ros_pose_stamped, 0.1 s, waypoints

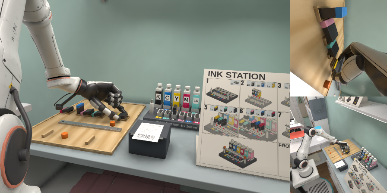R 671 45 31, 2 -80 -60, 100 3 -1, 36, tips 22 27 177, 22 106 178, 8 62 105, -14 57 93, -30 55 84. Base. Camera -72 -251 347, 93 23 -28, 24 -97 2
pose: {position: {x: 0.6707, y: 0.0445, z: 0.0312}, orientation: {x: 0.621, y: 0.645, z: -0.312, w: 0.319}}
gripper: {position: 0.0358}
thumb: {thumb_x: 0.0215, thumb_y: 0.0268, thumb_z: 0.1767}
index: {index_x: 0.0219, index_y: 0.1059, index_z: 0.1782}
middle: {middle_x: 0.0085, middle_y: 0.0619, middle_z: 0.1050}
ring: {ring_x: -0.0139, ring_y: 0.0572, ring_z: 0.0934}
little: {little_x: -0.0302, little_y: 0.0550, little_z: 0.0845}
base: {forward: 0.0000, left: 0.0000, turn_left: 0.000}

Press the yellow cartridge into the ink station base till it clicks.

pose: {position: {x: 0.6699, y: 0.0445, z: 0.0319}, orientation: {x: 0.621, y: 0.645, z: -0.312, w: 0.318}}
gripper: {position: 0.0278}
thumb: {thumb_x: 0.0215, thumb_y: 0.0318, thumb_z: 0.1767}
index: {index_x: 0.0219, index_y: 0.1009, index_z: 0.1782}
middle: {middle_x: 0.0083, middle_y: 0.0615, middle_z: 0.1049}
ring: {ring_x: -0.0140, ring_y: 0.0572, ring_z: 0.0936}
little: {little_x: -0.0298, little_y: 0.0550, little_z: 0.0844}
base: {forward: -0.0002, left: 0.0000, turn_left: -0.001}
